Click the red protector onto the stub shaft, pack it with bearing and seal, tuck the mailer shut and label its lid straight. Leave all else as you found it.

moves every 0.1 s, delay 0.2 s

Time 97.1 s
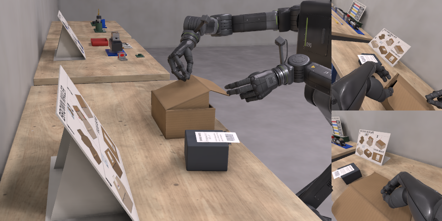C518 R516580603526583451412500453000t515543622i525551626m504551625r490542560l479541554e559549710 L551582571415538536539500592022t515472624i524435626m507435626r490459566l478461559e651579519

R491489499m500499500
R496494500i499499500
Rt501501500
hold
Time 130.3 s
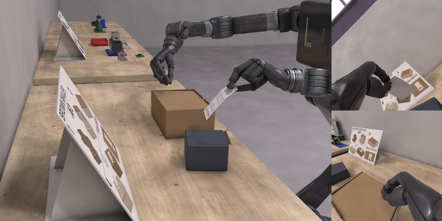C518 R501587611526583451412500453000t515543624i524551625m506550625r490542560l478540555e559551708 L543568521415550482550586500000t514459623i522450625m506449624r490457556l478458551e672563511

L481502555499496500500e460532513
L480502558499496500500e455534518
L479502558498496500500e452534524
L480501558498497500500e451533530
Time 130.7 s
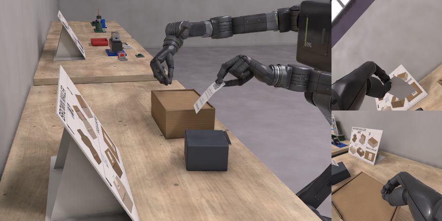C518 R501587611526583451412500453000t515543624i524551625m506550625r490542560l478540555e559551708 L536569539416550478550586502000t514459623i522450625m506449624r490457556l478458551e660573515

L480501559499497500500t501481492i499512495e451531535
L480502557499496500500e452527539
L480502558499496500500e453524543
L480502557499496500500i497509496e456520546
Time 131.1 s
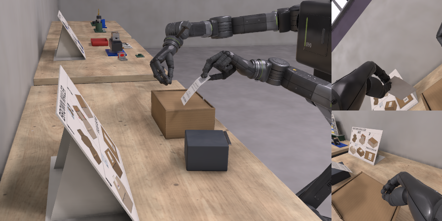C518 R501587611526583451412500453000t515543624i524551625m506550625r490542560l478540555e559551708 L528570562417549473551586502000t514459623i523450625m506449624r490457556l478458551e641586527

L480502557499497500500e459516549
L481504555498497500500e464511548
L488514540
L497523523
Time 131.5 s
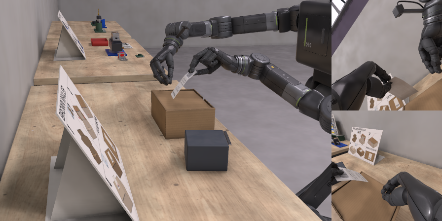C518 R501587611526583451412500453000t515543624i524551625m506550625r490542560l478540555e559551708 L520572585419549468551586504000t515459623i525450625m506449624r490457556l478458551e623595546

L506528509
L511526504
L512521502
L511519502e510506499
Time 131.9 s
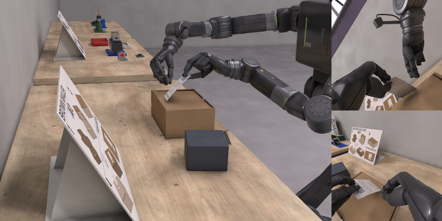C518 R501587611526583451412500453000t515543624i524551625m506550625r490542560l478540555e559551708 L518580597420549466551586504000t515459623i525450625m506448624r490457556l478458551e620599556

L509516502500499500500e507504499
L507513501
L504507501
hold
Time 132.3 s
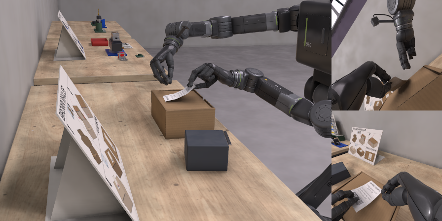C518 R501587611526583451412500453000t515543624i524551625m506550625r490542560l478540555e559551708 L522588597420549466550586504000t515459623i525450625m506448624r490457556l478458551e624602556

L501499500
hold
hold
hold
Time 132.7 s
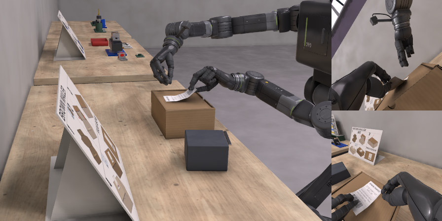C518 R501587611526583451412500453000t515543624i524551625m506550625r490542560l478540555e559551708 L523590598420549465551586504000t515459623i525450625m506448624r490457556l478458551e625603556

hold
L502498499
hold
hold
hold
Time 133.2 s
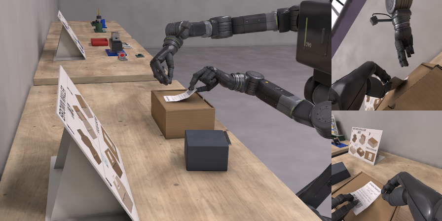C518 R501587611526583451412500453000t515543624i524551625m506550625r490542560l478540555e559551708 L523590598420549465551586504000t515459623i525450625m506448624r490457556l478458551e625603556

L498493499
L495487499
L494487500502496501500
L496492501504492501500
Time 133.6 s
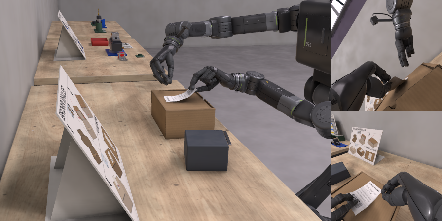C518 R501587611526583451412500453000t515543624i524551625m506550625r490542560l478540555e559551708 L523590597420549465551586504000t515459623i525450625m506448624r490457556l478458551e625603556

L500499502504493501500
L504505502502496501500
L506510501
L506509501500499500500
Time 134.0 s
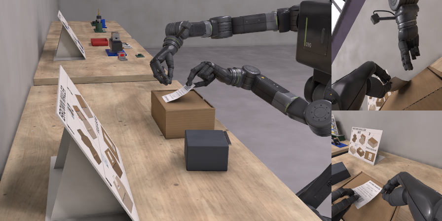C518 R501587611526583451412500453000t515543624i524551625m506550625r490542560l478540555e559551708 L521586597422549461549586511000t515459623i525450625m506448624r490457556l478458551e622603561

L504505500
Lt502482492i496510496m499510494
hold
hold
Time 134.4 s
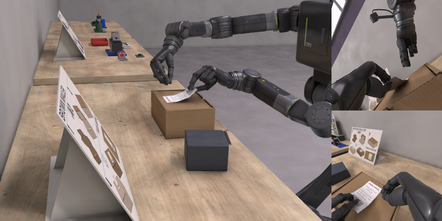C518 R501587611526583451412500453000t515543624i524551625m506550625r490542560l478540555e559551708 L522590598423549460549586513000t515459623i525450625m506448624r490457556l478458551e624605562

R503500490
R505502480 Li497512494
R507505468
R508507463500500500500
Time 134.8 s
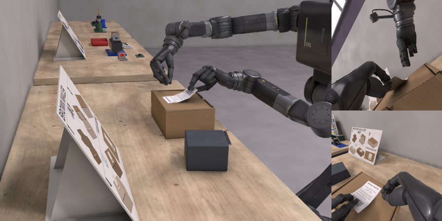C518 R501587610526583451412500453000t515543624i524551625m506550625r490542560l478540555e559551707 L522590598423549460549586513000t515459623i523450626m506449624r490457556l478458551e624605562

R508509464 Li497510495
R506510472e502501475
R504511484
R502511494
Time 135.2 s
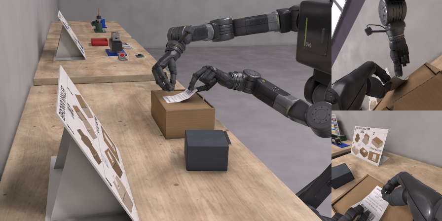C518 R503590596527583451412500453000t515543624i524551625m506550625r490542560l478540555e559552696 L522590598423550460549586513000t515459623i523450625m506449624r490457556l478458551e624605562

R501511500 L501499501
R501509501 Lt501487495i498509497m499507496
R501508502 Lt500495499i499503499m500503499
Lt500501500i500499500m500499500
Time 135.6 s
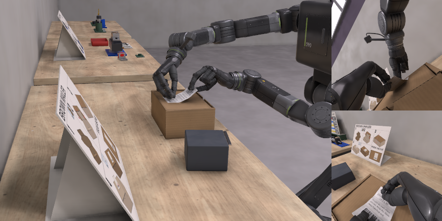C518 R504594592526583450412500453000t515542624i524551625m506550624r490542560l478540555e559554691 L522590598423549460549586513000t515459623i523449625m506449624r490457556l478458551e624605562

Lt500501500i500498500
Lt500502500i500498500m500498500
Lt500502500i500498500m500498500
Rt500503499m500500501 Lt500506500i500493500m500493500r500501501l500501501
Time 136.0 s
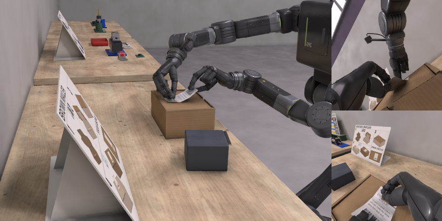C518 R504595592526583450412499453000t515542624i524551625m506549624r490542560l478540555e559554691 L523590598423549460549586513000t515460623i523448625m506447625r490457556l478458551e624605562

Lt500512500i500489500m500491500r500503503l500500503
Rt500503498 Lt500513501m500492501r500502506l501502505
Lt500511501l501501503
Lt500507501r500500503l501502503
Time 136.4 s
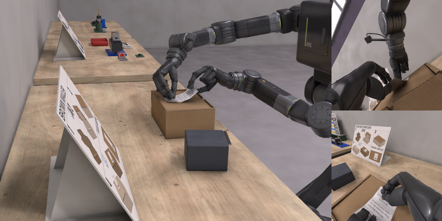C518 R504595592526583450412499453000t515542624i524551625m506549623r490542560l478540555e559554691 L523590598423549460549586513011t515467623i523441625m506441624r490459557l478459552e624605562

Lm500499500r500500502l501501503
Ri499498500 Lt500501500r500500502
Lt500499500r500500502l500500502
Rt501503499 Lt500498500r500500502
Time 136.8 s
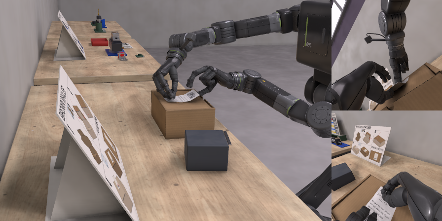C518 R504595592526583450412499453000t515542624i524550625m506549623r490542560l478540555e559554691 L522590598423549460549586513026t515478624i523436625m506436625r490460563l479461557e624605562

Ri499498499 Lt500497500r500500502l500500501
L503499501t500497500
L506499502t500497500
L509499502
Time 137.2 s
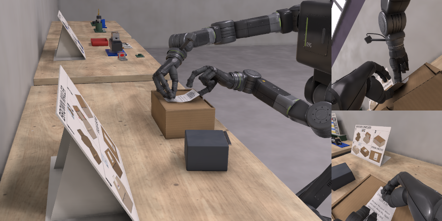C518 R504595592526583450412499453000t516541624i524550625m506549623r490542560l478540555e559554691 L522590598423549460549586513025t515476624i523436625m506436625r490460565l479461559e624605562

L512499504t499498500e504501497
L517498505
L519498506
Rm500504503 L521495505t498506500i500494500m500494500
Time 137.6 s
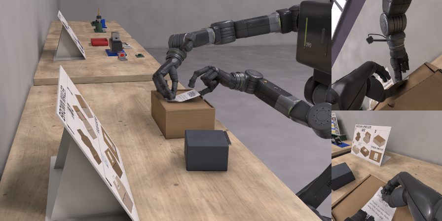C518 R504595592526583450412499453000t516541624i524550625m506546622r490542560l478540555e559554691 L525590598423549460549586513022t516473625i523436625m506436625r490460566l479461559e625605561

L523490503t499512500i500488500m500488500
L516479493t500516500i500484500m500484500
L504465480t500517500i500483500m500483500e495489483
R501502501 L493454470t500518500i500483500m500483500e487481478
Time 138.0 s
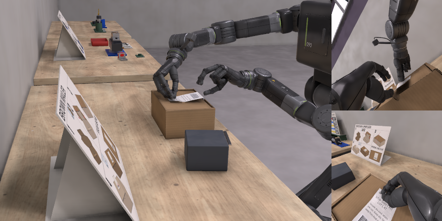C518 R504595592526583450412499453000t516541624i524550625m505546622r490542560l478540555e559554691 L533589600423549460549586513033t514478625i523430625m506430625r490460566l479461559e629607560

R501494501 L490450466t500518500i500484500m500483500e485478477
R510491503 L490450466t501517498i500483499m500483500e486477478
R527492507 L491449467t501511498m500486500e486475479
R533499509 L494453471e487477481
